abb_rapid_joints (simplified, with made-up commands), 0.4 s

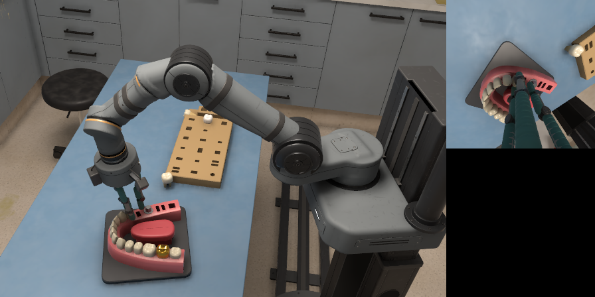R joints -13 25 48 88 -22 60 -15, 586 -62 929, -14 -6 -99, -14 -99 8, 28. Torso joints 824. Base. Camera 505 818 1869, -13 -76 -64, -99 12 5
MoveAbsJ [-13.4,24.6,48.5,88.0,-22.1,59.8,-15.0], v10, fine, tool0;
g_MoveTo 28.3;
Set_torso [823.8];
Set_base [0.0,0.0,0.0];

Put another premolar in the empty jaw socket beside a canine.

MoveAbsJ [-13.4,24.6,48.4,88.1,-22.1,59.8,-15.0], v10, fine, tool0;
g_MoveTo 43.3;
